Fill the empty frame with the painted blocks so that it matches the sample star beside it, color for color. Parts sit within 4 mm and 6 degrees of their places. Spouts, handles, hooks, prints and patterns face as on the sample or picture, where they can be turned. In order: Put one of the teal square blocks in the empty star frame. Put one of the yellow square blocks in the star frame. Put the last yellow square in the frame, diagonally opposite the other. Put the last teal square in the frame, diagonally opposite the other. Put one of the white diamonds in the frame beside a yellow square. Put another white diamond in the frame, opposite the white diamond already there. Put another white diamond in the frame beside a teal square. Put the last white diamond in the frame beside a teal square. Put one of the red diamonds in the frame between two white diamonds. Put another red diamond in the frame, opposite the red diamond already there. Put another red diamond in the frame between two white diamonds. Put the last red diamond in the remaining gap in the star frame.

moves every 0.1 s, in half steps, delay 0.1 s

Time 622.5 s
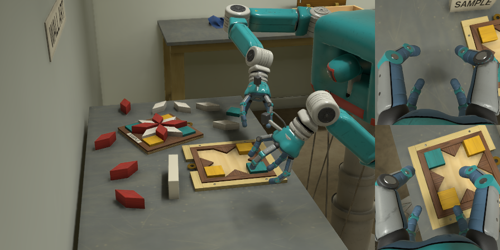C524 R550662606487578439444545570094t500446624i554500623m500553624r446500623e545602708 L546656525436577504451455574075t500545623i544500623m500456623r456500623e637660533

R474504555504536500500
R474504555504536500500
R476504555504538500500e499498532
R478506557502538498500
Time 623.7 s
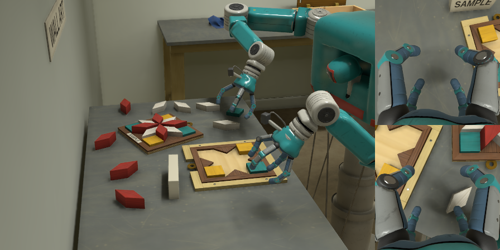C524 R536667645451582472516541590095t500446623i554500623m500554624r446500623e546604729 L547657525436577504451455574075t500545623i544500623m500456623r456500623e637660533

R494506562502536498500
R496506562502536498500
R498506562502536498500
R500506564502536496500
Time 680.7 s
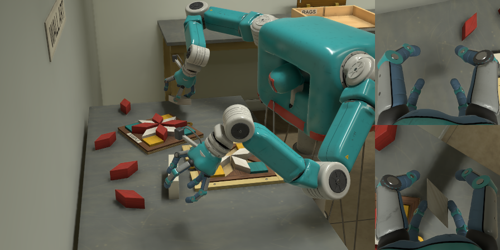C524 R487669692460582540591540510065t500455623i545500623m500533623r467500623e508604739 L494656505436577504451455574075t500545623i544500623m500456623r456500623e584660513

R492486446500462502500e483502477
R492488446500464502500e483500475
R494488444500464500500e483500477
R496490444500462500500
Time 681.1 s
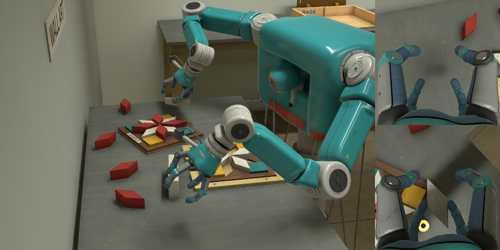C524 R484667680450582528585540534065t500455623i545500623m500533623r467500623e504604734 L494657505436577504451455574075t500545623i544500623m500456623r456500623e584660513

R498492444498462500500
R498494444498462500500
R500494444500464500500
R502494444500464500500
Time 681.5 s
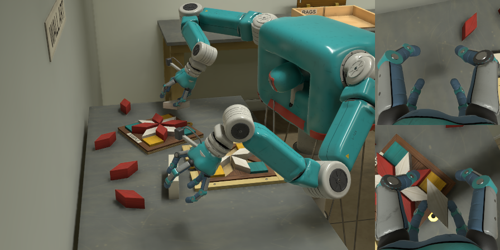C524 R483666667444582512572540557065t500455623i545500623m500533623r467500623e501605729 L494656505436577504451455574075t500545623i544500623m500456623r456500623e584660513

R504496444500462500500
R506496444500462500500
R508496444500462500500
R512496444498462500500e491498474
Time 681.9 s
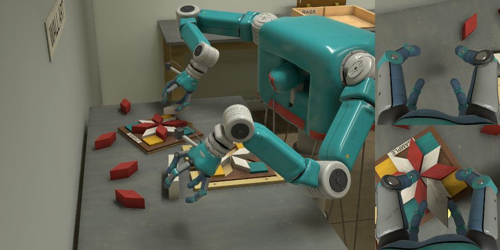C524 R484665654443582496553540575065t500455623i545500623m500533623r467500623e499605725 L494656505436577504451455574075t500545623i544500623m500456623r456500623e584660513

R514498446498464500500
R516498447500464500500
R520496447500462500500
R522496447500462500500
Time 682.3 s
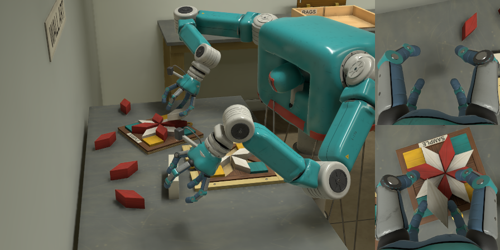C524 R487665641447582480530540586065t500455623i545500623m500533623r467500623e497605720 L494656505436577504451455574075t500545623i544500623m500456623r456500623e584660513

R524498449500462500500
R528498449500462500500e491496478
R530498451500464500500
R532498453500464500500
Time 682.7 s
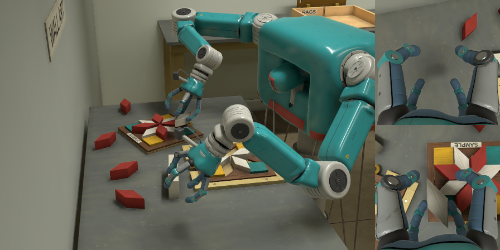C524 R493665630455582466505540591065t500455623i545500623m500533623r467500623e495605714 L494656505436577504451455574075t500545623i544500623m500456623r456500623e584660513

R533498455498462500500
R535498455498462500500
R537498455500462500500
R539500457500462500500
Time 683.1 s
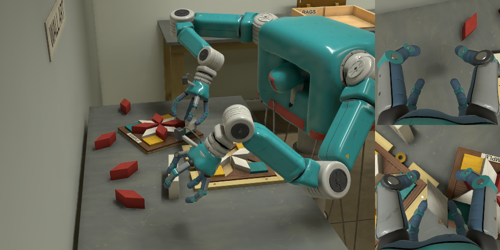C524 R500666619466582454479541589065t500455623i545500623m500533623r467500623e494606709 L494656505436577504451455574075t500545623i544500623m500456623r456500623e584660513

R539502459500464500500e493494472
R541502461500464500500
R543502461500462500500
R543504463500462500500
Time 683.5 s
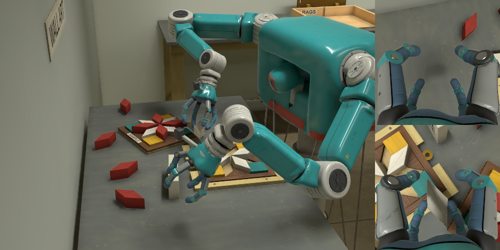C524 R509667610480582447455540580065t500455623i545500623m500533623r467500623e492605702 L494656505436577504451455574075t500545623i544500623m500456623r456500623e584660513

R543506465500462500500
R543508465500462500500
R541510465500464500500
R537512469500468500500e499498462
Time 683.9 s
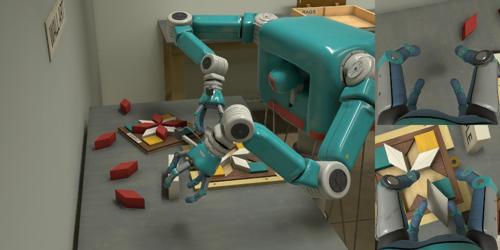C524 R518669601496582443434540564065t500455623i545500623m500533623r467500623e492606695 L494656505436577504451455574075t500545623i544500623m500456623r456500623e584660513

R531516477500472500500e499498470
R524516485500476500500
R514514492500484500500
R506512496500490500500
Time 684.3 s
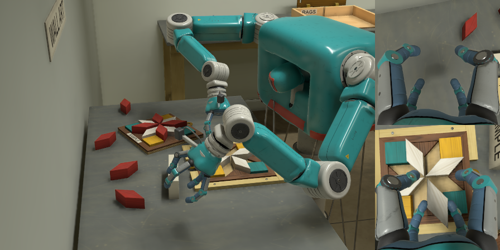C524 R524672597507582444423540550065t500455623i545500623m500533623r467500623e492606689 L494656505436577504451455574075t500545623i544500623m500456623r456500623e584660513

R504506500500494500500
hold
hold
hold
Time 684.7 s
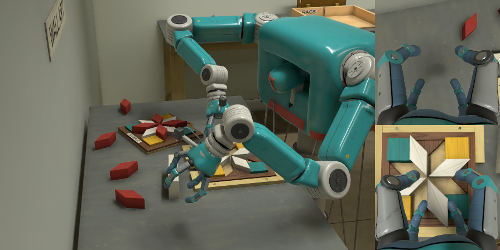C524 R525674596509582444421540547065t500455623i545500623m500533623r467500623e492607689 L494656505436577504451455574075t500545623i544500623m500456623r456500623e584660513

R504498498
R506500494498500500500
R506500492498498500500
R506498494
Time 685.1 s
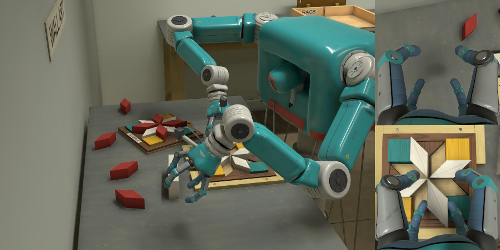C524 R525674595509582443421541546065t500455623i545500623m500533623r467500623e492608688 L494656505436577504451455574075t500545623i544500623m500456623r456500623e584660513

R504500498
R502504500
R500508502
R502510500
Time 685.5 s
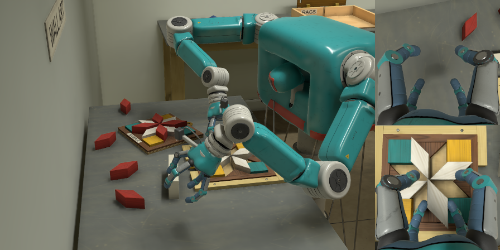C524 R526676595509582443421541546065t500455623i545500623m500533623r467500623e492609688 L494656505436577504451455574075t500545623i544500623m500456623r456500623e584660513

R502512500
R502512502
R500508504
R498502504
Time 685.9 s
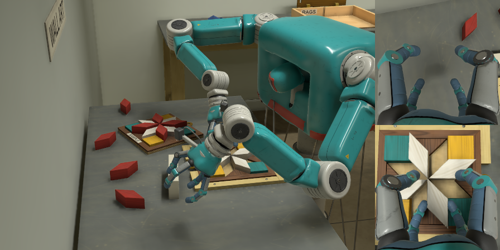C524 R526679595509582443421541546065t500455623i545500623m500533623r467500623e492611688 L494656505436577504451455574075t500545623i544500623m500456623r456500623e584660513

hold
R500500502
hold
hold
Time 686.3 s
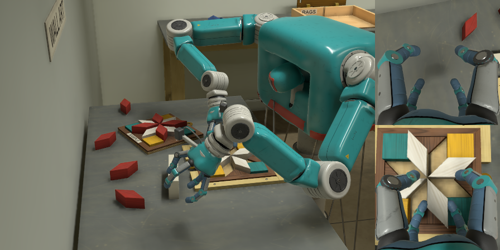C524 R525679595509582443421541546065t500455623i545500623m500533623r467500623e492611688 L494656505436577504451455574075t500545623i544500623m500456623r456500623e584660513

hold
Rm500500501r500500501
R502496500m500499500r501500500
Rt500498500i502500500m500501500r499500500
R502498498t500497500i503500500m500503499r498500499
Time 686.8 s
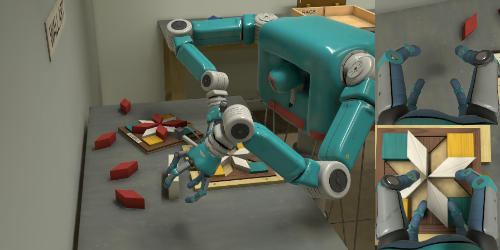C524 R525679595509582443421541546066t500455623i546500623m500534623r465500624e492611688 L494656505436577504451455574075t500545623i544500623m500456623r456500623e584660513

R502496500t500495500i505500500m500504499r497500499
Rt500497500i503500500m500504500r497500500
R502494500t500501500i499500500m500504500r496500500
R502492500m500510500r490500500
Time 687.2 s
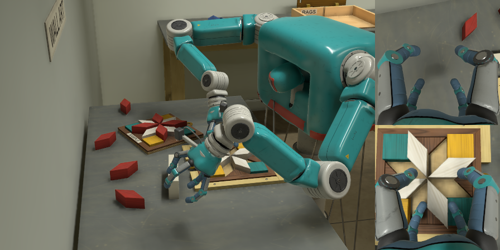C524 R525679595509582443421541546074t500451623i549500623m500538623r462500623e492611688 L494656505436577504451455574075t500545623i544500623m500456623r456500623e584660513

R502490500
R500490500
Rm500503500
hold
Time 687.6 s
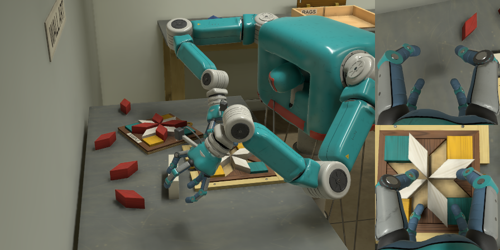C524 R525677595509582443421541546081t500453623i547500623m500547623r453500623e492610688 L494656505436577504451455574075t500545623i544500623m500456623r456500623e584660513

hold
R502498502
R502496502t500499500i501500500m500501500r499500500
R502486502
R500474500
R492458498498506500500e500468504
R480446495498512500500
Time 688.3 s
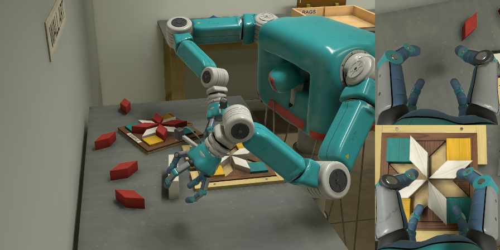C524 R525674595509582443421541546082t500452623i548500623m500547623r453500623e492606689 L494656505436577504451455574075t500545623i544500623m500456623r456500623e584660513

R456444485498516500500
R431448476498518500500
R415460471498520500500
R407472469496520500500
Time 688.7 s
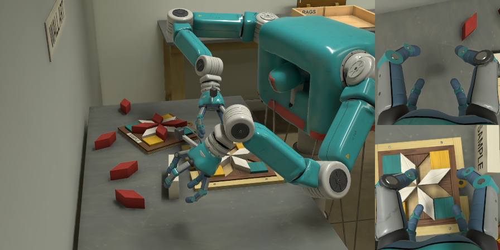C524 R513663591502581441428542555082t500452623i548500623m500547623r453500623e492599690 L494656505436577504451455574075t500545623i544500623m500456623r456500623e584660513

R405482469496520500500e502492488
R405488469498522500500
R403492469498522500500
R403494469496520500500
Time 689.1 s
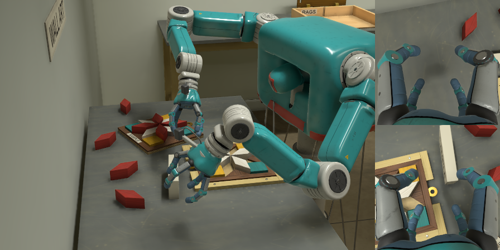C524 R491660584493580440437543565082t500452623i548500623m500547623r453500623e492599686 L494657505436577504451455574075t500545623i544500623m500456623r456500623e584660513

R403500471496520500500
R403502469496522502500
R405506467496522502500
R407512469496522502500
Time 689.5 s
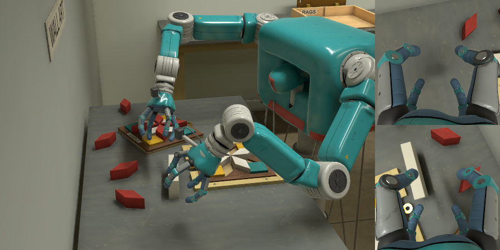C524 R470660578483578440448545573082t500452623i548500623m500547623r453500623e493604678 L494656505436577504451455574075t500545623i544500623m500456623r456500623e584660513

R411522473498520502500
R421528477498518502500
R443534482498516502500
R462538489498514502500
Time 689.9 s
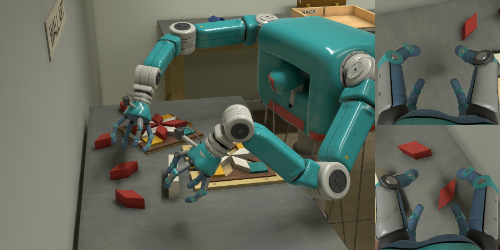C524 R451666572474577442458545579082t500452623i548500623m500547623r453500623e496612667 L494656505436577504451455574075t500545623i544500623m500456623r456500623e584660513

R480530495498510502500
R492522498498506500500
R498508500
hold
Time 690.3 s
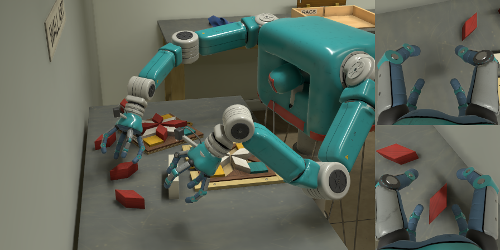C524 R447673571471576443463546581082t500452623i548500623m500547623r453500623e497616664 L494656505436577504451455574075t500545623i544500623m500456623r456500623e584660513

R502496502
hold
R502498502t500503500i497500500m500498500r502500500
R502504500500500502500t500508499i489500499m500489499r511500499
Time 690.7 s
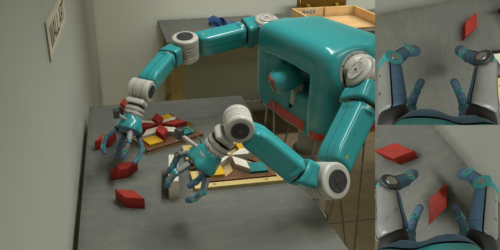C524 R447673571470576443463546581082t500452623i548500623m500547623r453500623e497616664 L494656505436577504451455574075t500545623i544500623m500456623r456500623e584660513

R502512502502502502500t500502500i497500500m500498500r502500500
R502520502
R500522502
R500516502500500502500t500499500i502500500
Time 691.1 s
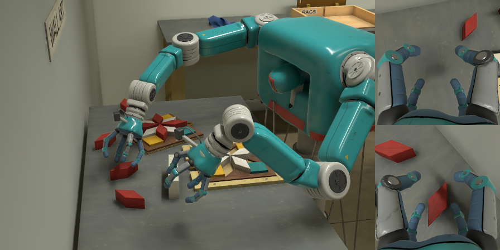C524 R447677571469577444464545581075t500455623i543500623m500544623r456500623e498618663 L494656505436577504451455574075t500545623i544500623m500456623r456500623e584660513

R502508500
hold
hold
hold
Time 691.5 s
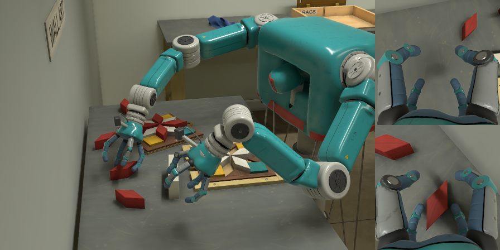C524 R447679571469576444463545581077t500455623i545500623m500545623r455500623e498619663 L494656505436577504451455574075t500545623i544500623m500456623r456500623e584660513

Rm500488500r512500500
hold
Rr510500500
hold
Rm500497500r503500500
